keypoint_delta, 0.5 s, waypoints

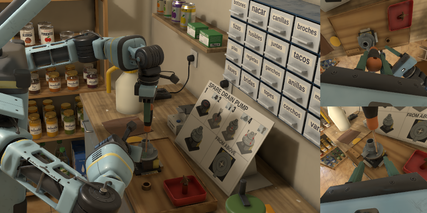R -60 726 1195, 30 53 79, 94 -1 -34, 56. L -21 611 1249, 0 100 1, -11 0 -99, 32. Base. Camera 877, 1 42 91, 100 -3 0

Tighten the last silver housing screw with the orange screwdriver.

R500500500500499499500499499 L500498505519500535481500461 B500500500
